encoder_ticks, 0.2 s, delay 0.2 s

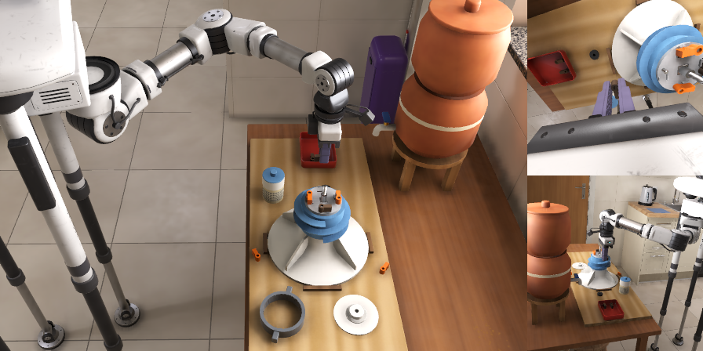R joints -35 98 83 100 81 96 -49, 729 -136 216, -1 0 -100, -29 -96 0, 12. Torso joints 625. Camera 325 -967 1078, 20 67 -72, 96 -29 1
1649,3160,2991,3186,2967,3137,1490,12,625

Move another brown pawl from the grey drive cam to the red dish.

1526,3113,3039,3169,3023,3102,1638,8,626
